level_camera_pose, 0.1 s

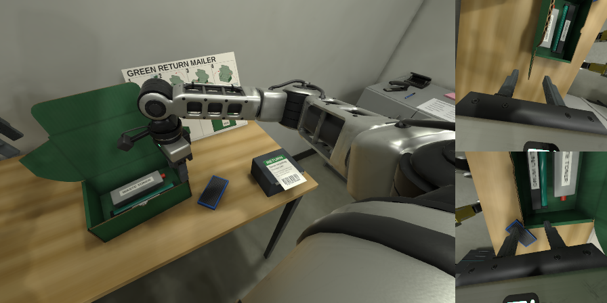R -132 381 310, 0 100 0, -64 -1 77, 52. L -443 251 277, 17 98 11, 54 0 -84, 50. Base. Head -36 45. Camera 1352, 0 71 71, 100 0 0
R467595328500600500436499577052 L389563319517598511554500416050 B500500500 E500500

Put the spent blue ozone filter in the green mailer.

R481599331500600500421500561052
